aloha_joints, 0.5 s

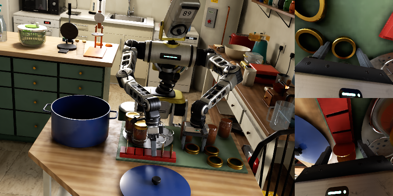R joints 74 5 -70 38 69 -77 -61, 628 -63 48, 16 15 -98, -99 -1 -16, 82. L joints 93 19 -117 67 -77 67 45, 540 127 27, 0 0 -100, 0 -100 0, 83. Torso joints 447. Base. Camera 1859 -167 817, -92 4 -39, -1 99 12
[1.620, 0.328, -2.048, 1.174, -1.337, 1.168, 0.789, 0.76, 1.297, 0.081, -1.217, 0.668, 1.196, -1.339, -1.057, 0.75, 0.447, 0.000, 0.000, 0.000]

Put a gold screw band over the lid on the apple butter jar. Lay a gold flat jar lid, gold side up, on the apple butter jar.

[1.621, 0.329, -2.048, 1.175, -1.338, 1.167, 0.790, 0.58, 1.300, 0.076, -1.221, 0.662, 1.191, -1.342, -1.055, 0.57, 0.447, 0.000, 0.000, 0.000]
